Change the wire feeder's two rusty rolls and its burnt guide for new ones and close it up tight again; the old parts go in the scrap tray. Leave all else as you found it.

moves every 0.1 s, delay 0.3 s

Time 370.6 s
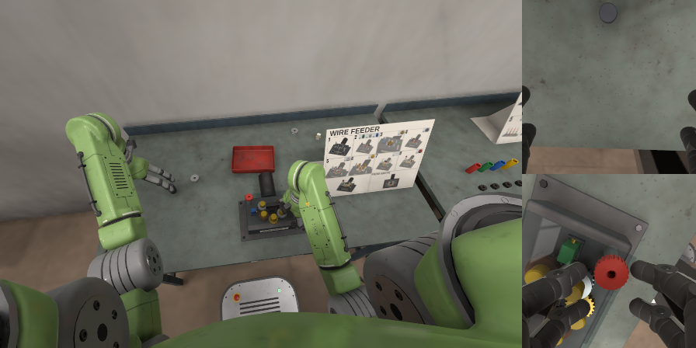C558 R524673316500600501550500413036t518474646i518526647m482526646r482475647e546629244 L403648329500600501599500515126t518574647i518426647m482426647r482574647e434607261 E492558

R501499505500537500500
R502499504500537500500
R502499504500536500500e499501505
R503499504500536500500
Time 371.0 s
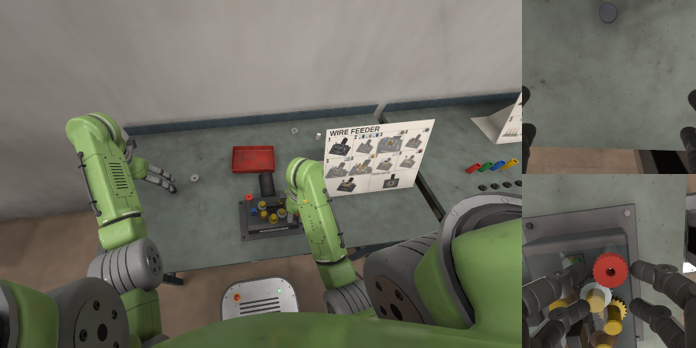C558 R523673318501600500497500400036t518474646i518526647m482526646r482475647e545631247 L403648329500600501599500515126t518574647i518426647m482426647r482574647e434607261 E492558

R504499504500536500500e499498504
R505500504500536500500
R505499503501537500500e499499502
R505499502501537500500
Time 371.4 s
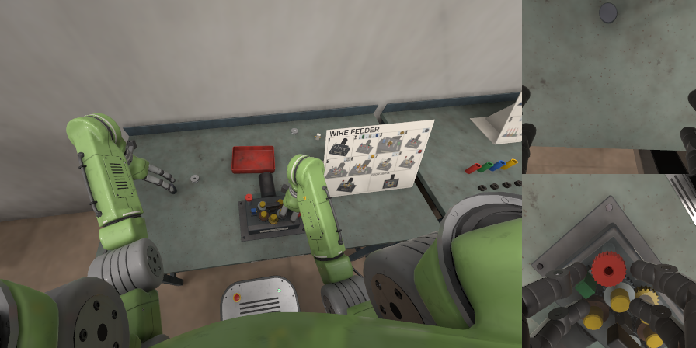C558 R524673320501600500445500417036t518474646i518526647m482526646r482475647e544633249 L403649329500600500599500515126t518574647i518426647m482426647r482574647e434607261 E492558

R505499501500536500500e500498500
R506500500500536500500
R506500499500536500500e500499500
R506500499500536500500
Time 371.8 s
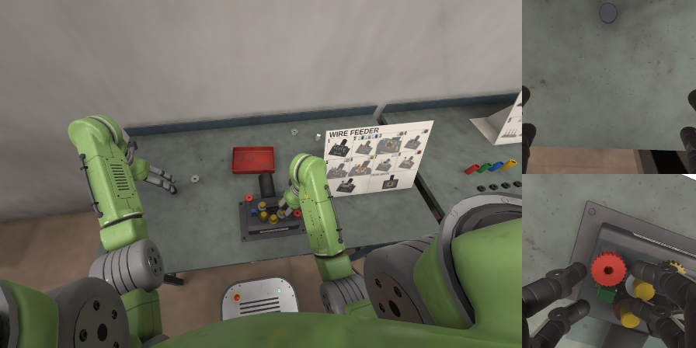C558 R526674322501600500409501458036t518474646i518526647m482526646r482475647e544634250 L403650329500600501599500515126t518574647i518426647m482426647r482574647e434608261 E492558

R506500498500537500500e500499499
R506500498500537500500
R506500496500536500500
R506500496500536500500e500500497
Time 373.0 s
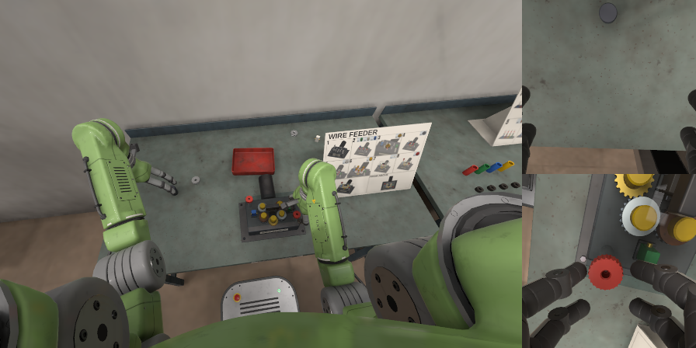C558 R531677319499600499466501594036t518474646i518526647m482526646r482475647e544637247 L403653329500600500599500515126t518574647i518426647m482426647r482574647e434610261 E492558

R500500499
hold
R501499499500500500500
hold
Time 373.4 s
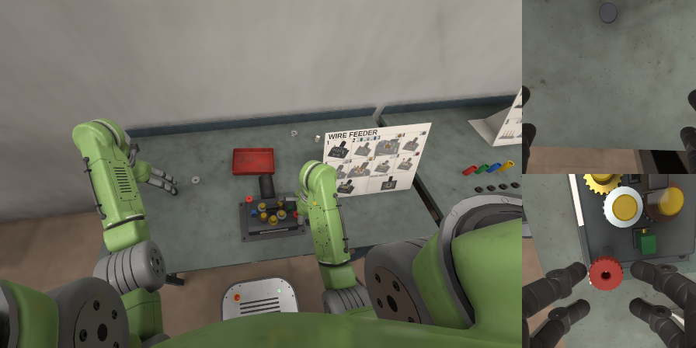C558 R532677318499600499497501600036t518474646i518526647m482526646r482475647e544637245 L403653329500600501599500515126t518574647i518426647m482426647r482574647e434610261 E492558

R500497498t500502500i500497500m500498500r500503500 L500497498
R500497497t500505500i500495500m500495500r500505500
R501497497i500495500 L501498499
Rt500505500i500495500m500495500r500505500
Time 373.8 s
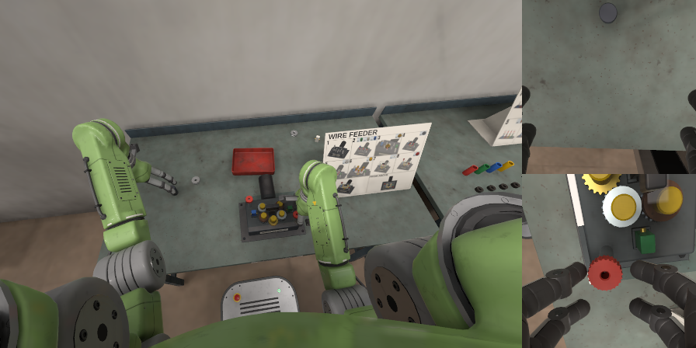C558 R532677318499600499497501600035t518474646i518526647m482526646r482475647e544637245 L403653329500600500599500515126t518574647i518426647m482426647r482574647e434610261 E492558

R501499499t500505500i500495500m500495500r500505500
Rt500505500i500498500m500495500r500505500
Rt500499500i500500499m500495500r500505500
Rm500495500r500505500
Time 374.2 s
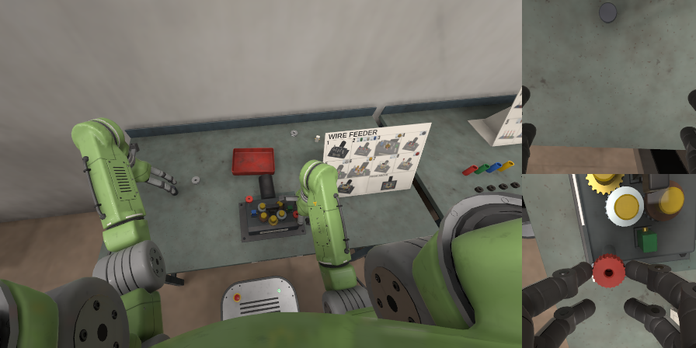C558 R532676317499600499497501600025t518480647i518521647m482520646r482480647e544636245 L403652329500600501599500515126t518574647i518426647m482426647r482574647e434610261 E492558

R501500499m500495500r500505500
Rm500495500r500505500
Ri500501500m500495500r500505500
Rm500495500r500505500
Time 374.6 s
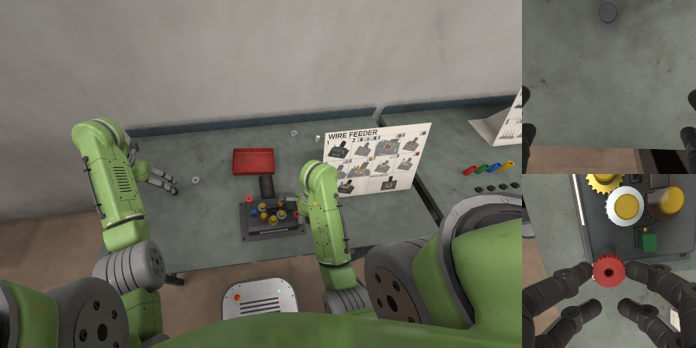C558 R532676317499600499497501600025t518480647i518521646m482514647r482486647e544636245 L403652329500600501599500515126t518574647i518426647m482426647r482574647e434610261 E492558

Rm500495500r500505500
R500499499500499500500m500495500r500505500
R500499500500492500500t500508497i500489497m500490495r500510495
R500500502500484500500t500523491i500469487m500472482r500529482
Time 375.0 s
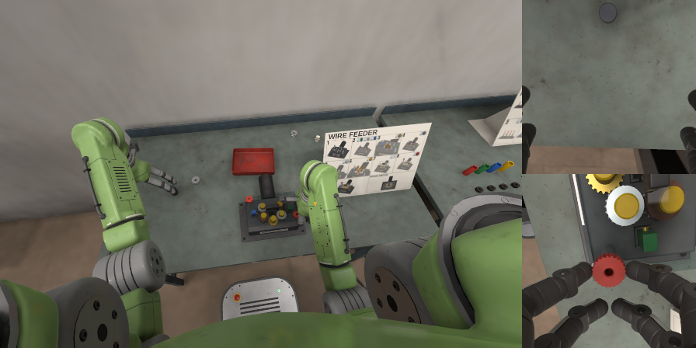C558 R532676317499600499497501600026t518479647i518522646m482509647r482492647e544636245 L403652329500600500599500515126t518574647i518426647m482426647r482574647e434610261 E492558

R500500503500475500500t500502499i500497499m500495498r500505498
R499499504501468500500t500515494i500479491m500477487r500524487
R498500504501464500500t500528485i500462478m500461472r500539471
R498500503500463500500t500535479i500454468m500454460r500546459
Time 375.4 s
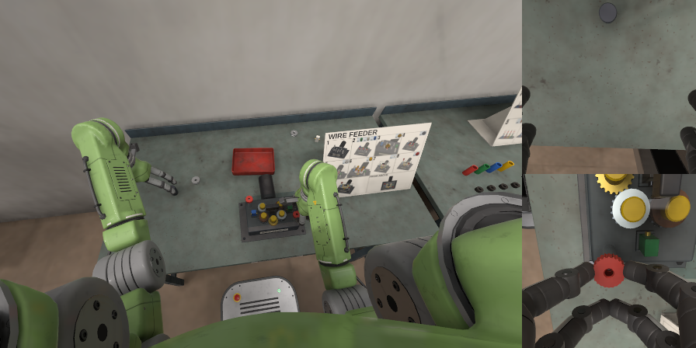C558 R532676318500600499481501598020t518482646i518518646m482505646r482495646e544636245 L403652329500600501599500515126t518574647i518426647m482426647r482574647e434610261 E492558

R498499503500463500500i500455469r500545460
R497499503500464500500i500454469m500455461
R496499503500464500500
R495498502500464500500
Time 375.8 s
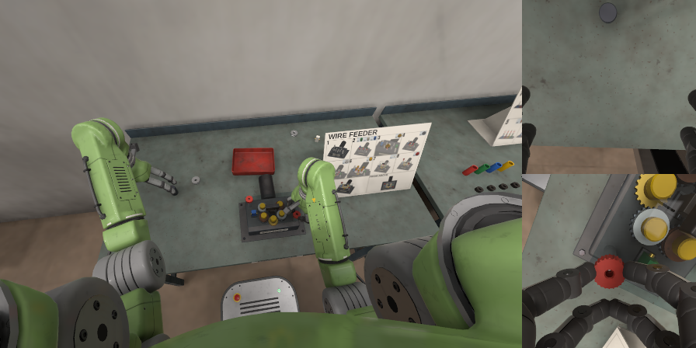C558 R531676320500600499433501574019t518483645i518518645m482505646r482496646e544634247 L403652329500600501599500515126t518574647i518426647m482426647r482574647e434610261 E492558

R494498502500463501500
R494499501500463501500
R494499500500464500500
R494499500500464500500
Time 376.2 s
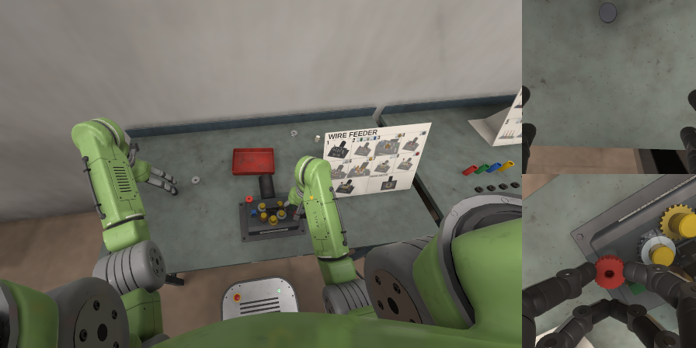C558 R529676321501600499404501528019t518483645i518518645m482504646r482496646e544632248 L403652329500600501599500515126t518574647i518426647m482426647r482574647e434610261 E492558

R494499499500463500500e501491499
R494499498501464500500
R494499498500464501500
R495498497500464501500
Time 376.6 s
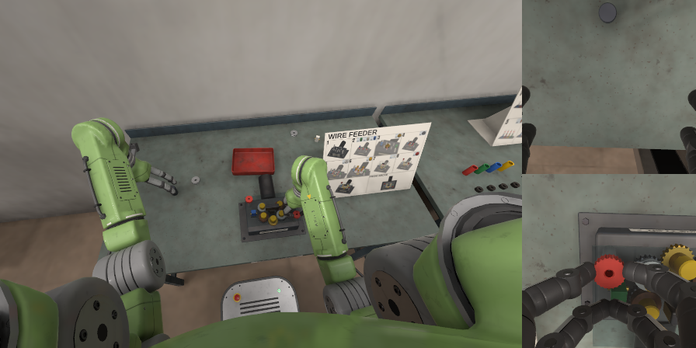C558 R527676321501600499404501474019t519483645i518518645m482504646r482496646e544630249 L403652329500600501599500515126t518574647i518426647m482426647r482574647e434610261 E492558

R495498496500464500500
R495499495500464500500 L499500499
R496499494500463500500
R497499493500463500500
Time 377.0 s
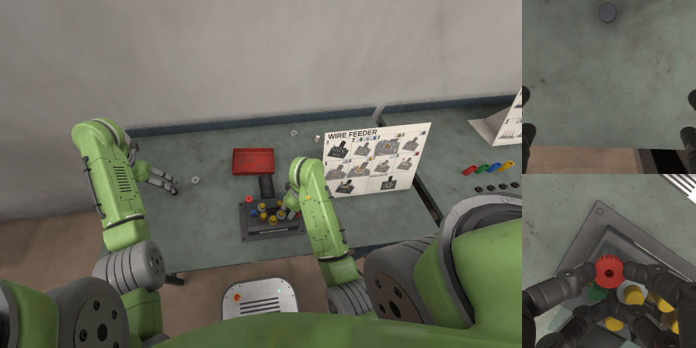C558 R525676320501600500431500427019t519483645i518518645m482504646r482496646e544626247 L403652329500600501599500515126t518574647i518426647m482426647r482574647e434610261 E492558

R498498493500464501500
R499498493500464501500
R499498492500464500500
R500498492500464500500e502498494
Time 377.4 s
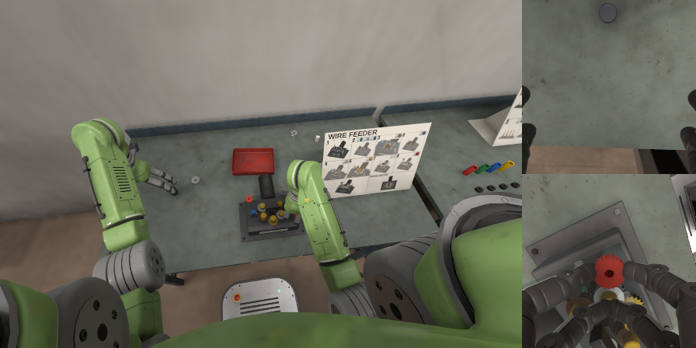C558 R524676318501600500480500402019t519483645i518518645m482504646r482496646e545624245 L403652329500600500599500515126t518574647i518426647m482426647r482574647e434610261 E492558

R501498492500464500500e502503495
R501497492500464500500
R502498493500463500500e501502496
R503498493500463500500
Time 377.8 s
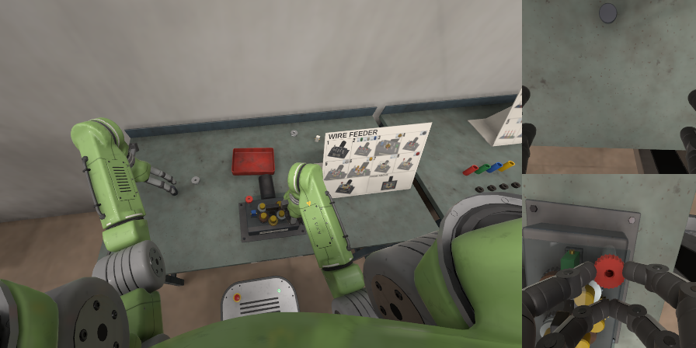C558 R524675316500600501534500406019t519483645i518518645m482504646r482496646e546622242 L403652329500600500599500515126t518574647i518426647m482426647r482574647e434609261 E492558

R503498493500464500500e501502496
R504499494500464500500e500504496
R505498495500464500500 Le500497500
R506497495500464500500e500501497
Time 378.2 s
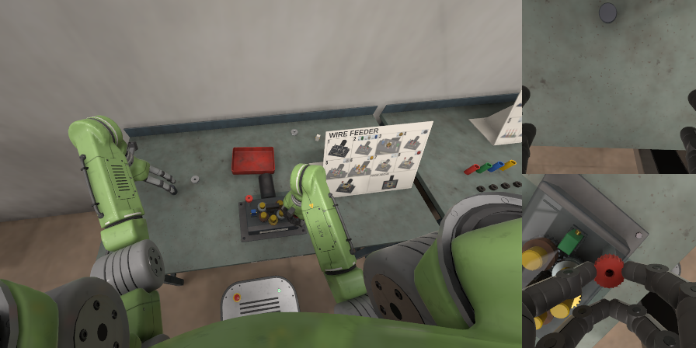C558 R525674314500600501579501438019t519483645i518518645m482504646r482496646e546621240 L403650329500600500599500515126t518574647i518426647m482426647r482574647e434608261 E492558

R506497496500464500500
R507496497500464500500e499501499
R507496498500464500500e499500500
R506495499501465500500
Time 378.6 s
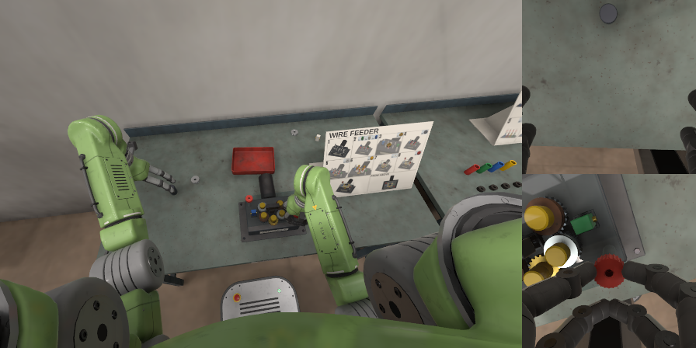C558 R527673313499600501599501488019t519483645i518518645m482504646r482496646e547620239 L403650329500600500599500515126t518574647i518426647m482426647r482574647e434607261 E492558

R505495500501471500500
R504495500501480500500
R503495499501490500500
R502495499501497500500t499533480i501454468
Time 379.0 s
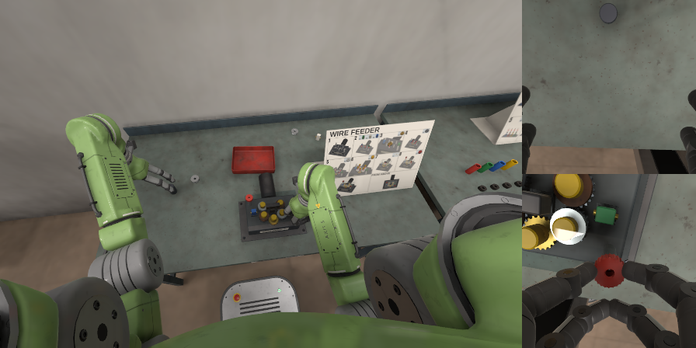C558 R529672313499600500592501540019t519483645i518518645m482504646r482496646e546620238 L403649328500600500599500515126t518574647i518426647m482426647r482574647e434607261 E492558

hold
Ri501454468
Ri501454468
hold
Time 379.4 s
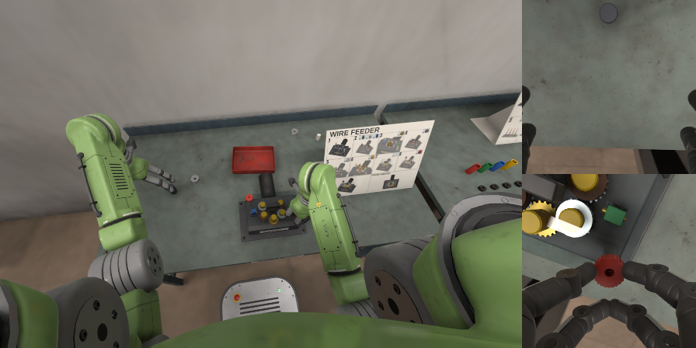C558 R530672313499600499585501553019t518483645i518518645m482504646r482496646e546619238 L403649328500600500599500515126t518574647i518426647m482426647r482574647e435607261 E492558

hold
R502498498t500518492i501474488m500474484r500527484 L501501498
R502500498t500499500i500499500m500499500r500501500
R502500498i500501500m500501500r500499500e500506500
R502501498500502500500t500499500i500501500m500501500
R500501498500508500500t500499499i500501499m500501499r500499499
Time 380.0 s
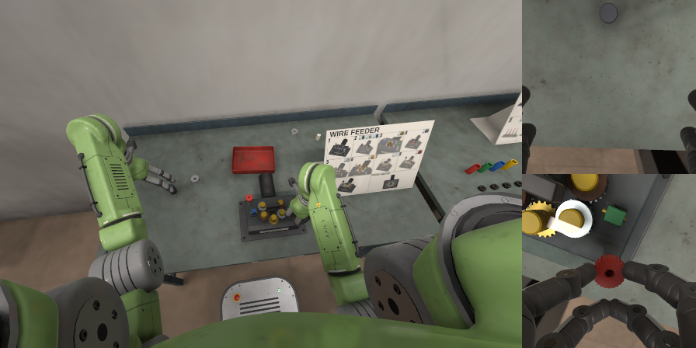C558 R530672313499600500585501553020t518483645i518518646m482505646r482495646e546619238 L403649328500600500599500515126t518574647i518426647m482426647r482574647e435607261 E492558

R498500498500516500500t500499499i500502499m500501499r500498499
R497500497500526500500t500491500i500509500m500512500r500488500
R496499497500533500500t500490501i500510501m500517500r500482500
R495500498500536500500t500493501i500506501m500516500
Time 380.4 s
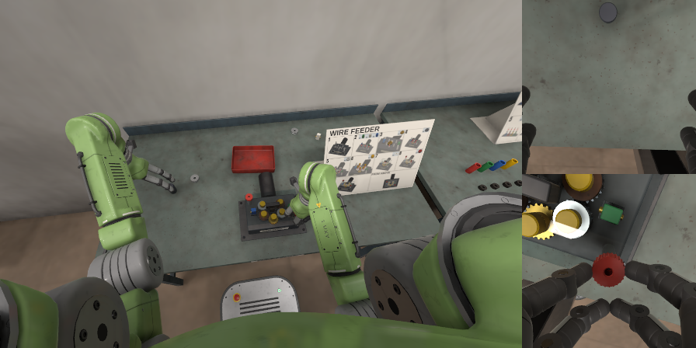C558 R529671313499600500589500546025t518480645i518521646m482508646r482493646e546620239 L403648329500600501599500515126t518574647i518426647m482426647r482574647e434607261 E492558

R494500499500537500500t500499501i500501501m500509501
R494499500500536500500t500503500i500497500
R495499501500536500500
R495500501500537500500t500502500
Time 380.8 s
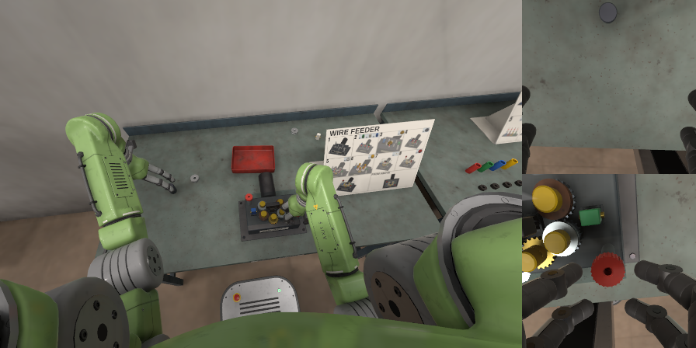C558 R527672313500600500600500498043t518471646i518529646m482523646r482477646e546622239 L403648329500600501599500515126t518574647i518426647m482426647r482574647e434607262 E492558

R495500501500536500500
R496499502500536500500
R497499504500537500500
R497500504500537500500
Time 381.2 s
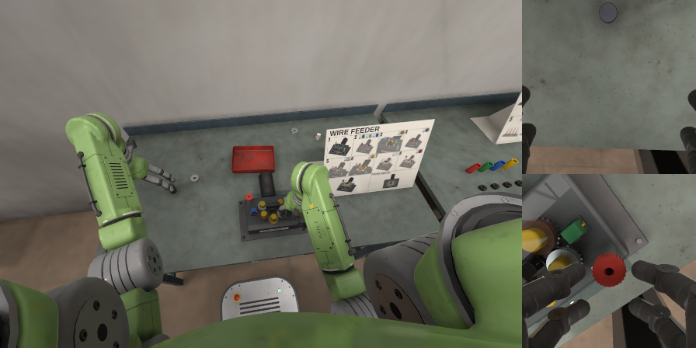C558 R525672314500600501584500446037t518474646i518527646m482525647r482475646e546626241 L403648329500600500599500515126t518574647i518426647m482426647r482574647e434607261 E492558

R498501504500536500500
R499500504501536500500
R500499504501536500500
R500499504500536500500
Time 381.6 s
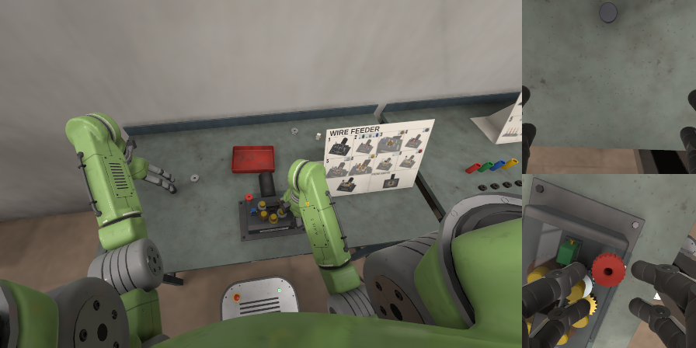C558 R524672316501600500543500410037t518474646i518526646m482525647r482475646e546629244 L403648329500600501599500515126t518574647i518426647m482426647r482574647e434607261 E492558

R501499504500536500500e498500506
R501500504500536500500e498497504
R502500504500536500500
R503500504500537500500e499500504
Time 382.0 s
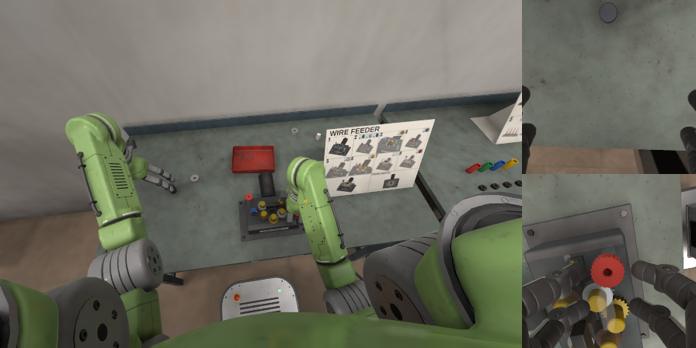C558 R523672318501600501490501401037t518474646i518526646m482525647r482474646e545632247 L403648329500600501599500515126t518574647i518426647m482426647r482574647e434607261 E492558

R504500504500537500500
R504500503500536500500e499499502
R504500502500536500500
R505499501500536500500e499500501
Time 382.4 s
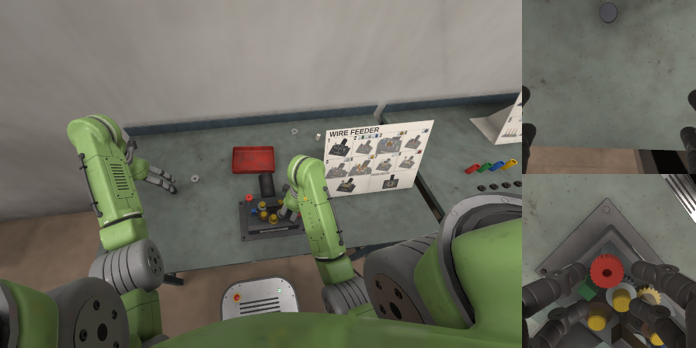C558 R524673320501600500439501421037t518474646i518526646m482525647r482474646e544633249 L403650329500600501599500515126t518574647i518426647m482426647r482574647e434608261 E492558

R506499502501536500500
R506499501501537500500e500499500
R506499500500537500500
R506500499500536500500e500498499
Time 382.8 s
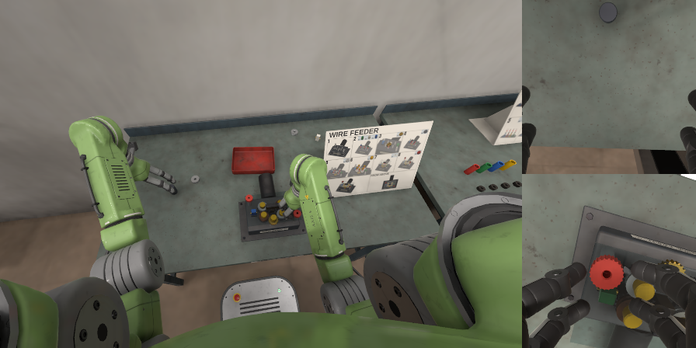C558 R526674321501600499407501464037t518474646i518526646m482525647r482474646e544634249 L403651329500600500599500515126t518574647i518426647m482426647r482574647e434608261 E492558

R506500499500536500500
R506499498500536500500e500499498
R506499497500536500500 Le499504501
R506499496500537500500e500500497
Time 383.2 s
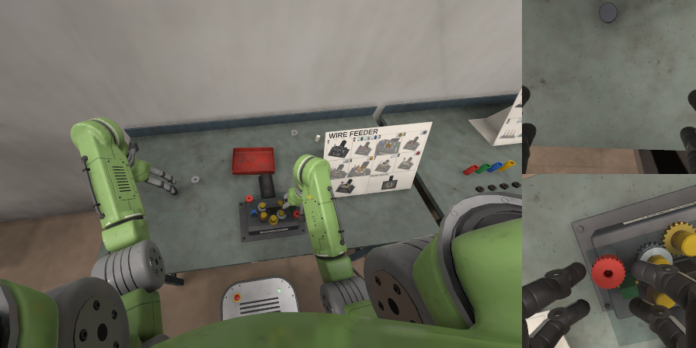C558 R529675321501600499402501518037t518474646i518526646m482525647r482474646e544635249 L403652329500600501599500515126t518574647i518426647m482426647r482574647e434609261 E492558

R505500495500537500500
R504500495500536500500e501498495
R504500495500536500500
R503499494500536500500e501499494
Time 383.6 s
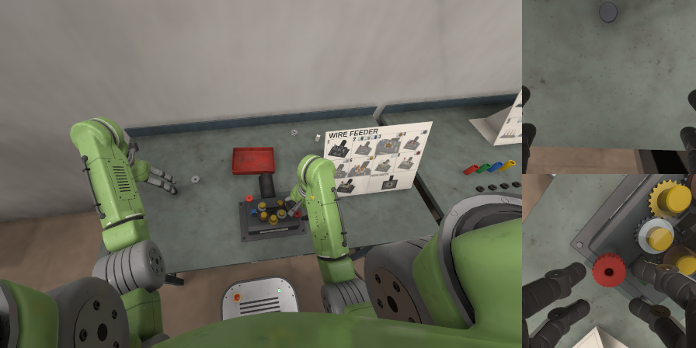C558 R531675320500600499426501567037t518474646i518526646m482525647r482474646e544635248 L403652329500600501599500515126t518574647i518426647m482426647r482574647e434610261 E492558

R502500493500535500500
R501500494500529500500e501499495
R500500496500521500500
R500500498500511500500
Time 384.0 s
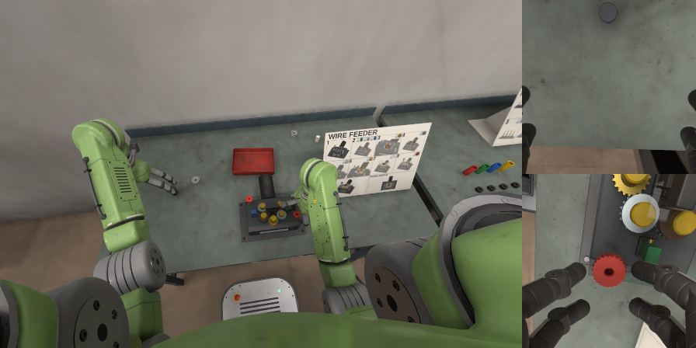C558 R532676318499600499471501596037t518474646i518526646m482525647r482474646e544636246 L403653329500600500599500515126t518574647i518426647m482426647r482574647e434610261 E492558

hold
hold
hold
hold
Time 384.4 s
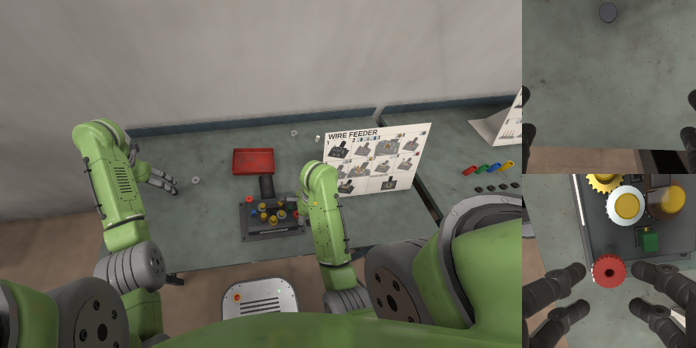C558 R532676317499600499497501600037t518474646i518526646m482525647r482474646e544636245 L403653329500600501599500515126t518574647i518426647m482426647r482574647e434610261 E492558

hold
R500497498
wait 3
R501499500t500504500i500496500m500495499r500504500 L500497499
R501500501m500494499
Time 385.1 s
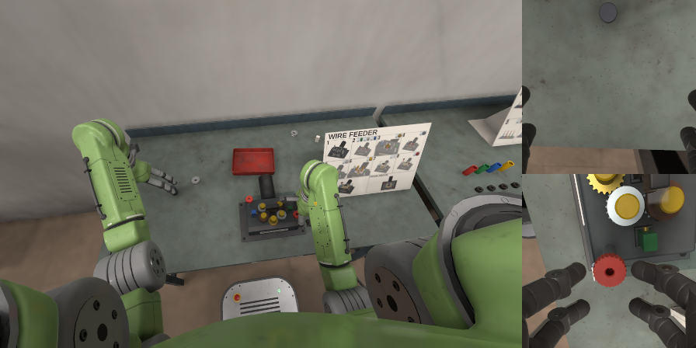C558 R532676317499600499497501600037t518474646i518526646m482525647r482474646e544636245 L403653329500600501599500515126t518574647i518426647m482426647r482574647e434610261 E492558

Rt500504500i500496500r500504500
Rt500504500i500496500m500495500r500504500
R500500499t500504500i500496500m500496500r500504500
Rt500504500i500496500m500496500r500504500 L501499499
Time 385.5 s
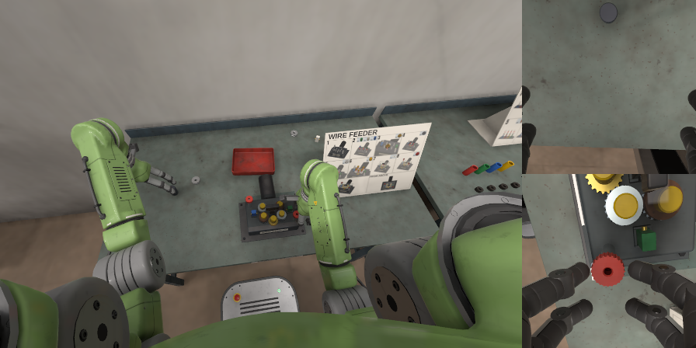C558 R532676317499600499497501600030t518477646i518523646m482521646r482478646e544636245 L403652329500600500599500515126t518574647i518426647m482426647r482574647e434610261 E492558

Rt500499500i500496500m500496500r500504500
Ri500501500m500496500r500504500
Rm500496500r500504500
Rm500496500r500504500
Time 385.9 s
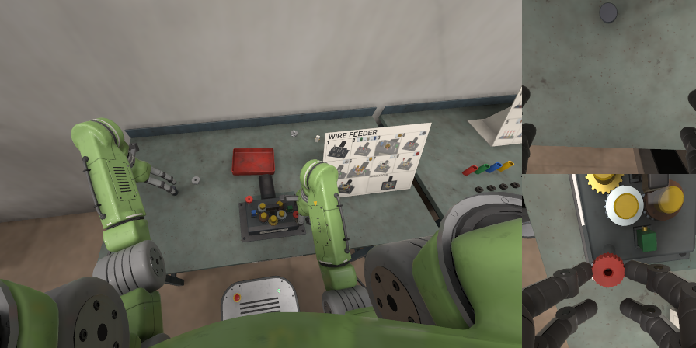C558 R532676317499600499497501600024t518480647i518520646m482516646r482482646e544636245 L403652329500600501599500515126t518574647i518426647m482426647r482574647e434610261 E492558

Rm500496500r500504500
Rm500496500r500504500
Rm500496500r500504500
Rm500496500r500504500
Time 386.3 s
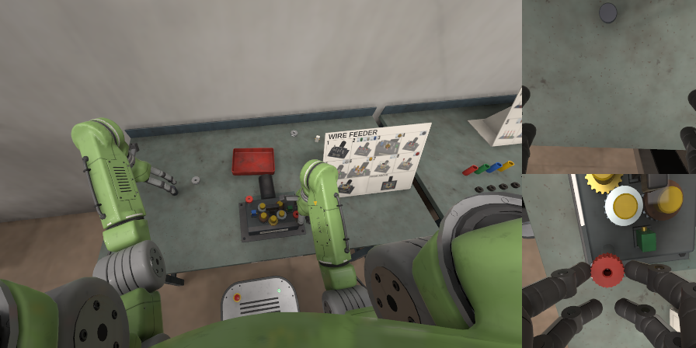C558 R532676317499600499497501600026t518478647i518521646m482512646r482487646e544636245 L403652329500600500599500515126t518574647i518426647m482426647r482574647e434610261 E492558

R501501499m500495500r500504500
R501502499r500504500
Rt500502499i500498499m500498499r500502499
Rt500517494i500476491m500478487r500522488
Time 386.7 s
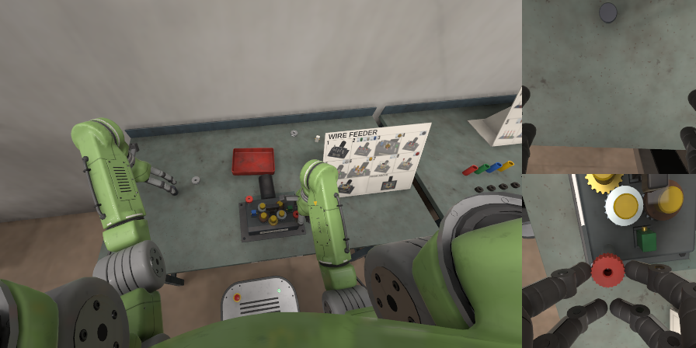C558 R532676317499600499497501600026t518479647i518521646m482507646r482491646e544636245 L403652329500600501599500515126t518574647i518426647m482426647r482574647e434610261 E492558

Rt500503501i500498501m500498500r500504500
Rt500506498i500490497m500489495r500511495
R500500499501498500500t500521490i500471485m500470481r500529481
R500500500500491500500t501533481i500455470m500456463r500543464
